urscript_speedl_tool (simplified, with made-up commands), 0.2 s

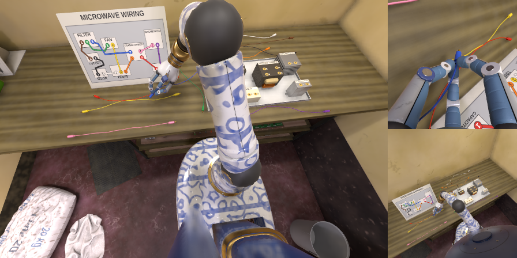R -166 538 424, -59 74 -32, -66 -22 72, 2, tips 0 -4 148, 14 8 147, -5 5 149. Base. Head -7 66. Camera 1455, 0 91 41, 100 0 0

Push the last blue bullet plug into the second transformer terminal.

speedl(in_tool([-0.028, -0.035, -0.136, -0.15, -0.27, 1.13]), a=5)
rq_move(253)
set_thumb([0.000, 0.051, -0.029])
set_index([-0.052, -0.036, -0.033])
set_middle([0.063, -0.035, -0.046])
set_base([0.000, 0.000, 0.00])
set_head([0.00, 0.00])
